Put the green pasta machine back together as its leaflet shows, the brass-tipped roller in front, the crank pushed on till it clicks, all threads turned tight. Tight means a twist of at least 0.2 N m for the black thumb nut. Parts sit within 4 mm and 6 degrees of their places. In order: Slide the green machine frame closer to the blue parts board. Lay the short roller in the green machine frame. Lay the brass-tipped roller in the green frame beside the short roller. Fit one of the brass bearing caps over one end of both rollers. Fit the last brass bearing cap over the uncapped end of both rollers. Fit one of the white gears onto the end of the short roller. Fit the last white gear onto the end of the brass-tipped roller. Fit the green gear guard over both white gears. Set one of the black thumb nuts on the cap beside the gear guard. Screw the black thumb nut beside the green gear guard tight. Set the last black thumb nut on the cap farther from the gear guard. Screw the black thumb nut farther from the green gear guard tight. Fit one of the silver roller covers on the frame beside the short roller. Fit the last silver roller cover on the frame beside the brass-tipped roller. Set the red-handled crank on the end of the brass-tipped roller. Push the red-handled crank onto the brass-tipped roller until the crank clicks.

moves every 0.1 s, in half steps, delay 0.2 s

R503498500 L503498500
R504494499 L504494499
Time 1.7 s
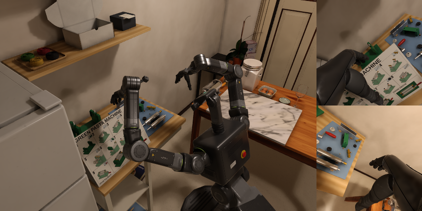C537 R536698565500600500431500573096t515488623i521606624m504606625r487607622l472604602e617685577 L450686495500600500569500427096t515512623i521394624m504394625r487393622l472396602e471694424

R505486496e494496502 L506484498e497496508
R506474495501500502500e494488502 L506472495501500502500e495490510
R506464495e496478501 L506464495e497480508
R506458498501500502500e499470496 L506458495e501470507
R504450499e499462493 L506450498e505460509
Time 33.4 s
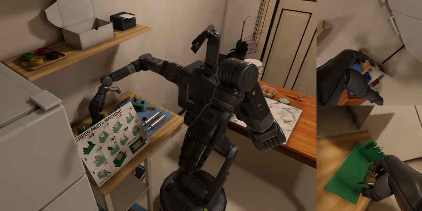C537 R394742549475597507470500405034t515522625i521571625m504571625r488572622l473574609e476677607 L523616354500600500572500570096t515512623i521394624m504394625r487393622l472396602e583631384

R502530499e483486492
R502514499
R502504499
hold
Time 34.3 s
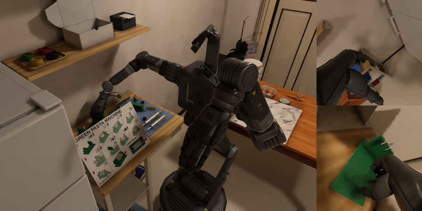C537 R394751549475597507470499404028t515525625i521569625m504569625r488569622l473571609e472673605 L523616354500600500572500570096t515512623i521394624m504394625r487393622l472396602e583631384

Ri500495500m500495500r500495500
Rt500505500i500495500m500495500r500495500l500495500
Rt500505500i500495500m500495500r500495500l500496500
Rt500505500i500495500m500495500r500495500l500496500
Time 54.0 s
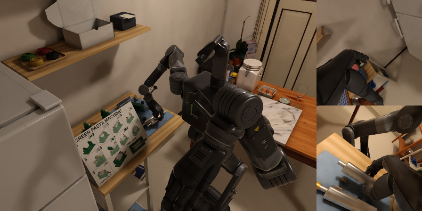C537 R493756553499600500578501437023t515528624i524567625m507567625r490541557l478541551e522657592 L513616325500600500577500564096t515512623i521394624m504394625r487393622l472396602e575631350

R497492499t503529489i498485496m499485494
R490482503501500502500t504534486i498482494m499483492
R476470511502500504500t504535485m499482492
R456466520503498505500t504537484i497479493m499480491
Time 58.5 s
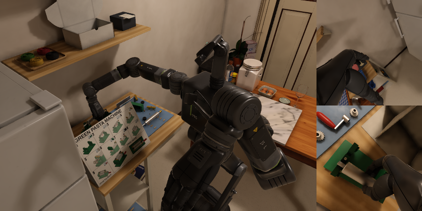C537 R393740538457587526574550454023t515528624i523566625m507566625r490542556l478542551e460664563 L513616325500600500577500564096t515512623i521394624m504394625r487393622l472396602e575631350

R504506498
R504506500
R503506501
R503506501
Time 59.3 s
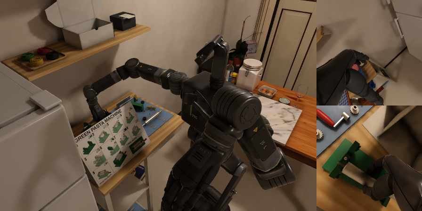C537 R393745539457587526573550454023t515528624i523566625m507566625r490542556l478542551e460665561 L513616325500600500577500564096t515512623i521394624m504394625r487393622l472396602e575631350

R504506500
R504506498
R504504498
R502500499
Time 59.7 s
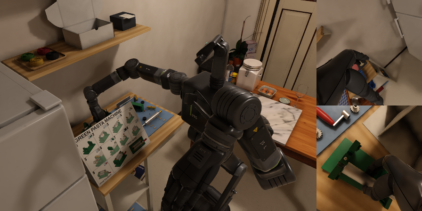C537 R393747538457587526573550454023t515528624i523566625m507566625r490542556l478542551e459665561 L513616325500600500577500564096t515512623i521394624m504394625r487393622l472396602e575631350

R502500499t504535486m498483493
R502496499
hold
hold
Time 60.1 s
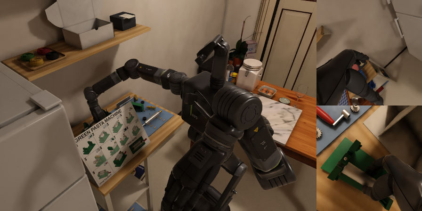C537 R393748538457587526573550454023t515528624i523566625m506566625r490542556l478542551e459666561 L513616324500600500577500564096t515512623i521394624m504394625r487393622l472396602e575631350

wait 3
Rt502520494i499490497m500491497
Rt500502500i500499500m500499500
Rt500499500i500501500m500501500
R502498499t500499500i500502500m500501500
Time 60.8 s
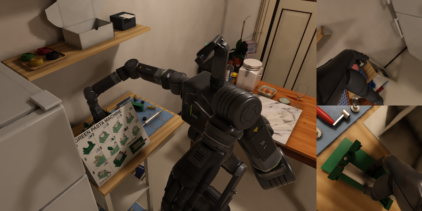C537 R393748538457587526574550454024t515527624i523566625m505566625r490542556l478542551e459665561 L513616325500600500577500564096t515512623i521394624m504394625r487393622l472396602e575631350

Rt500499500i500502500m500502500
Rt500498500i500502500m500502500
Rt500493500i500506500m500506500r500498502l500499501
Rt500495500i500504500r500498506l501498505
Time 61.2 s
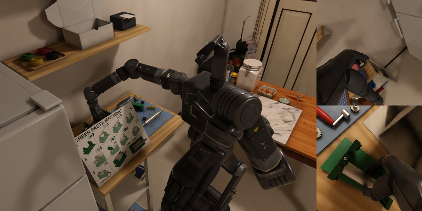C537 R393748538457587526573550454029t515524625i523569625m505568625r490542556l478542551e459666561 L513616325500600500577500564096t515512623i521394624m504394625r487393622l472396602e575631350

Ri500503500m501503500l500499503
Rl501499505
R504488500t501500500r500500502l501499504
R510470497r500500502
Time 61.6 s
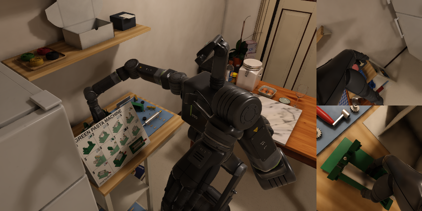C537 R393748538457587526573550454039t514519625i523573625m506574625r490540561l478540555e459666561 L513616325500600500577500564096t515512623i521394624m504394625r487393622l472396602e575631350

R519450497t500501500r500500502l500500502
R535432501498502496500r500500502
R558432509495504491500r500500502l500500501
R585448522491504489500r500500502
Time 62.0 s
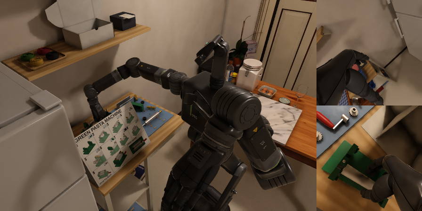C537 R395741538457587526574550454039t515520625i523573625m506573625r490540564l479539559e461664563 L512616324501600500577500564096t515512623i521394624m504394625r487393622l472396602e575631350

R605474529491504487500
R614492533490504485500
R613508531489504483500t500499500i500501500m500501500
R613520531488506482500e570490544
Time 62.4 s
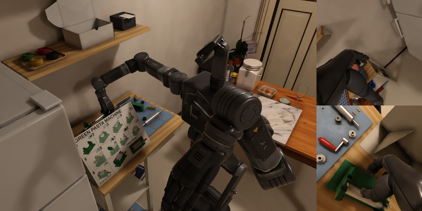C537 R412733542465591522576542450038t515520625i523573625m506573625r490540566l479539559e472661574 L513616325500600500577500564096t515512623i521394624m504394625r487393622l472396602e575631350

R612530529488506482500e569492537
R611534528488504482500e568490533
R609534529489504483500e568488529
R610534530488506482500
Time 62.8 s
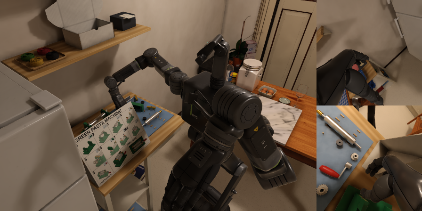C537 R435738548476596516578529444040t515519625i523574625m506574625r490540566l479539559e486658583 L513616325500600500577500564096t515512623i521394624m504394625r487393622l472396602e575631350

R610530530488506482500
R610526530489504483500
R609524529490504485500
R604522527491504487500
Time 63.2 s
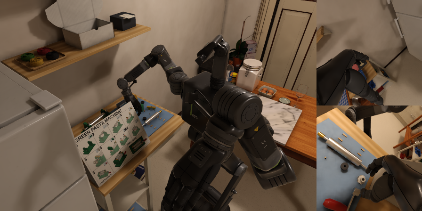C537 R457745554488599508578515440040t515519625i523574625m506574625r490540566l479539559e499655588 L513616325500600500577500564096t515512623i521394624m504394625r487393622l472396602e575631350

R590522523491504487500e550496509
R572528519494502489500
R551534513495502491500
R529536507
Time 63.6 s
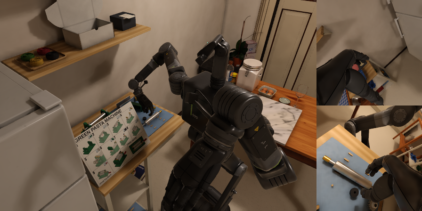C537 R477750560497600502578504437040t515519625i523574625m506574625r490540566l479539559e511653591 L513616325500600500577500564096t515512623i521394624m504394625r487393622l472396602e575631350

R513526502
R504512500
hold
R501498497
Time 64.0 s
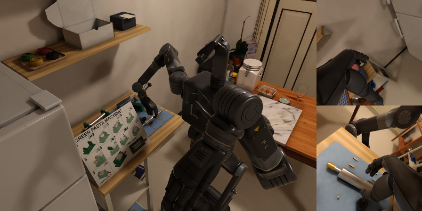C537 R483756562500600500577501437040t515519625i523574625m506574625r490540566l479539559e512654591 L513616325500600500577500564096t515512623i521394624m504394625r487393622l472396602e575631350

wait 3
R498498496
R496500497
hold
hold
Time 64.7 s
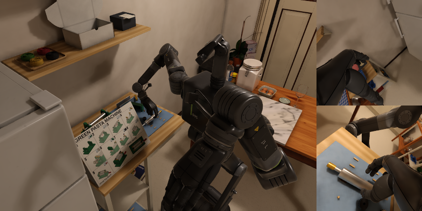C537 R483756562500600500577501437040t515519625i523574625m506574625r490540566l479539559e512654591 L513616325500600500577500564096t515512623i521394624m504394625r487393622l472396602e575631350

hold
R499516498
R499536498
R497540499
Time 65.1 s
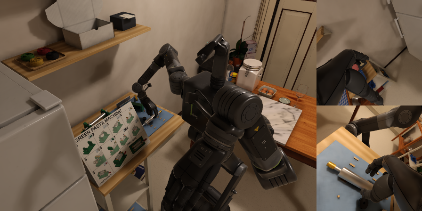C537 R483757562500600500577501437040t515519625i523574625m506574625r490540566l479539559e512655591 L513616325500600500577500564096t515512623i521394624m504394625r487393622l472396602e575631350

R497530499
R499516498
hold
R501498497500498500500
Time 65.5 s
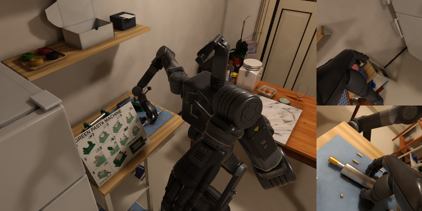C537 R482764562500600500577500437040t515519625i523574625m506574625r490540566l479539559e508658590 L513616325500600500577500564096t515512623i521394624m504394625r487393622l472396602e575631350

Rt500504500i500497500m500497500
Rt500509500i500492500m500491500
Rt500512500i500488500m500488500
Rt501505499i500498500m500498499
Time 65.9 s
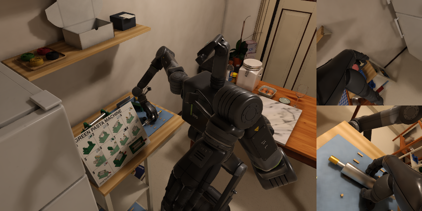C537 R482765562500600500578500437036t515521625i523573625m506573625r490540566l479539559e507658590 L513616325500600500577500564096t515512623i521394624m504394625r487393622l472396602e575631350

Rt502516495i499493498m500493497r500500498l500500498
Rt503530488i498487495m499487493r500500497
Rt504537484i498482494m499482492r500500497l501500497
R501490497t504535485i498482494r500500497
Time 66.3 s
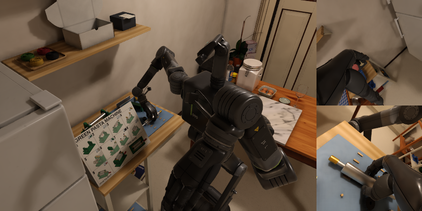C537 R482765562500600500578500437025t515528624i523568625m507568625r490540565l479539558e507658590 L513616325500600500577500564096t515512623i521394624m504394625r487393622l472396602e575631350

R501482497t504536484i498480493m499481492r500500497l501501498
R501474497r500500497l500500498
R501468497r500500497l500500498
R502460499
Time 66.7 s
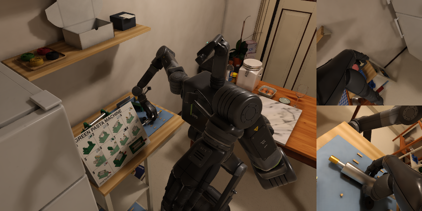C537 R482763562500600500578500437023t515529624i524567625m506567625r490540561l479540556e507658590 L513616325500600500577500564096t515512623i521394624m504394625r487393622l472396602e575631350

R501460497r500501497l500501498
R501472497
hold
Rr499501499l500501498
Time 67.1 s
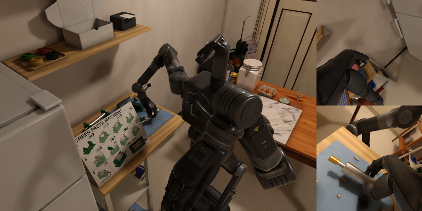C537 R482756562500600500578500437023t515529624i524567625m506567625r490541558l479540553e511655591 L513616325500600500577500564096t515512623i521394624m504394625r487393622l472396602e575631350

R499496498
hold
R492492493r500501499
R475486488502500504500
R453482480507500508500
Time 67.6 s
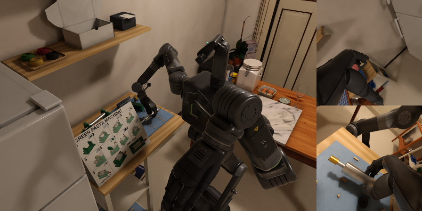C537 R482756562500600500578500437023t515529624i524567625m506567625r490542557l478542551e512654591 L513616325500600500577500564096t515512623i521394624m504394625r487393622l472396602e575631350

R432482471511498512500e470508496
R414482465514496517500
R400480459516496521500
R395470460520496523500
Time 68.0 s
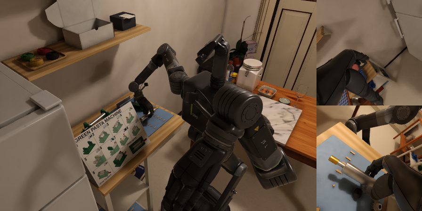C537 R474754559495600504578506438023t515529624i524567625m506567625r490542556l478542551e508655590 L513616325500600500577500564096t515512623i521394624m504394625r487393622l472396602e575631350

R395458460521496525500
R400448459522496527500e458506486
R402446458523494529500e457510485
R403444460523494529500
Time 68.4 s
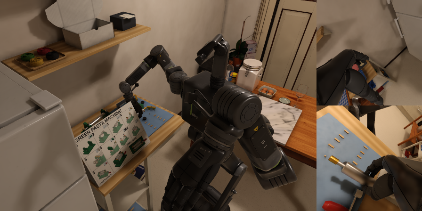C537 R453749552480597516577525442023t515529624i524567625m506567625r490542556l478542551e497655588 L513616325500600500577500564096t515512623i521394624m504394625r487393622l472396602e575631349

R404446462523496529500
R401450461522496527500
R398458460522494527500
R398470460521494525500
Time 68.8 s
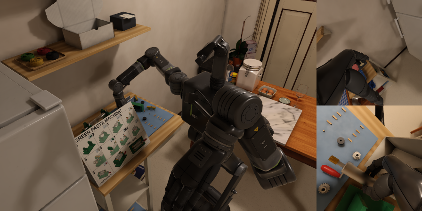C537 R433738545462588529572548450023t515529624i524567625m506567625r490542556l478542551e487657584 L513616325500600500577500564096t515512623i521394624m504394625r487393622l472396602e575631350

R404486462520496523500
R414504465518496520500
R432520471513498516500
R454530482509498511500
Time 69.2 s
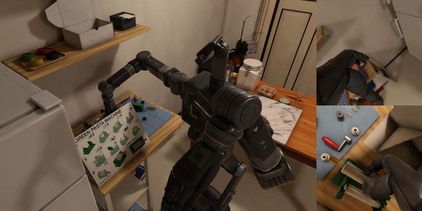C537 R412732538447575539564566460023t515529624i524567625m506567625r490542556l478542551e474660575 L513616325500600500577500564096t515512623i521394624m504394625r487393622l472396602e575631350

R475532491
R492524498502498504500
R499510498
hold
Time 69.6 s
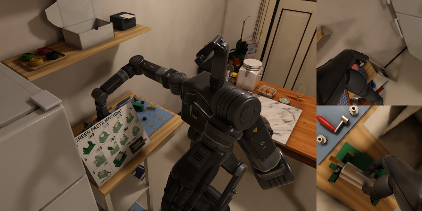C537 R400738533441568543559573466023t515529624i524567625m506567625r490542556l478542551e465663568 L512616324501600500577500564096t515512623i521394624m504394625r487393622l472396602e575631350

Rt503536484m500483493r500501500
hold
hold
R505500502
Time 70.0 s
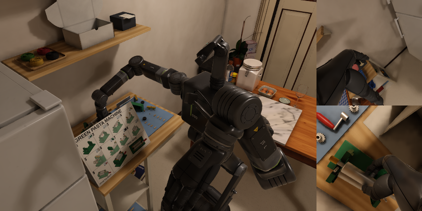C537 R400739533440568543559573466023t516529624i524567625m507567625r490543556l478542551e465664567 L513616325500600500577500564096t515512623i521394624m504394625r487393622l472396602e575631350

R506504503
R505506502
R503506501502500499500
R502506499
R502508499
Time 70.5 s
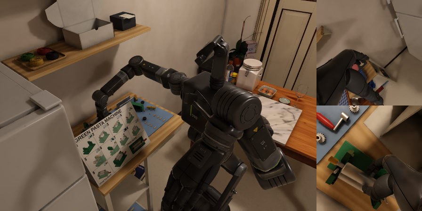C537 R400741534440568543559573466023t515529624i524567625m507567625r490543556l478542551e465664567 L513616325500600500577500564096t515512623i521394624m504394625r487393622l472396602e575631350

R502506499t504535485
R504506500
R504506500
R504508498
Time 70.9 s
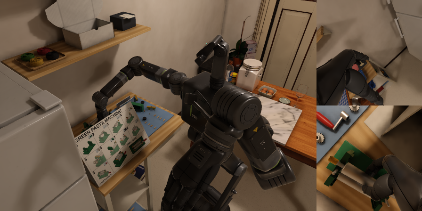C537 R400743534441568543559573466023t515529624i524567625m507567625r490543556l478542551e464664567 L513616325500600500577500564096t515512623i521394624m504394625r487393622l472396602e575631350

R502506499
R502506499
R502506499
R504508498
